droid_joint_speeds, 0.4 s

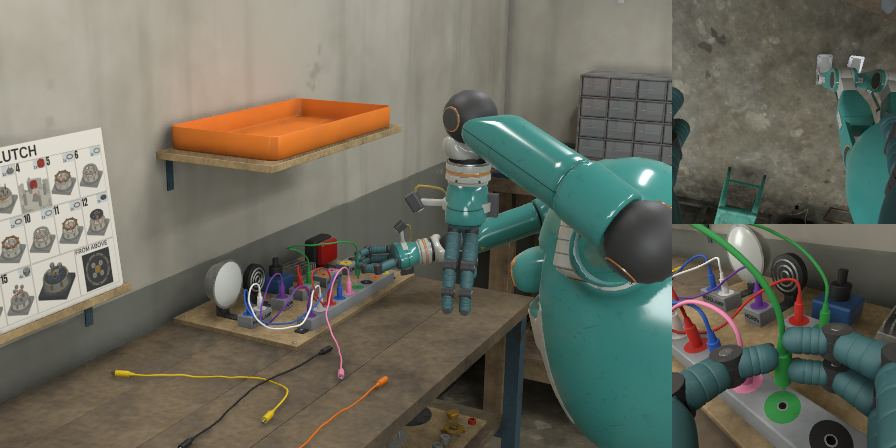R joints 17 75 -21 97 -139 -12 -64, 576 -390 91, 90 40 -15, 41 -91 3, 3, tips 0 -12 130, 12 7 130, -12 9 132. L joints 114 126 -59 134 -50 107 -48, 233 371 325, 0 0 -100, 0 -100 0, 126, tips 0 75 145, 12 -74 147, -12 -74 147. Torso joints 443. Base. Camera 77 1616 752, 25 -93 -26, -97 -26 0

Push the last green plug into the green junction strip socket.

[0.00, -0.11, -0.06, -0.09, -0.02, -0.14, -0.14, 1.00, 0.000, 0.000, 0.000, 0.000, 0.000, 0.000, 0.000, 0.000, 0.000, 0.00, 0.00, 0.00, 0.00, 0.00, 0.00, 0.00, 0.00, 0.000, 0.000, 0.000, 0.000, 0.000, 0.000, 0.000, 0.000, 0.000, 0.000, 0.000, 0.000, 0.000]
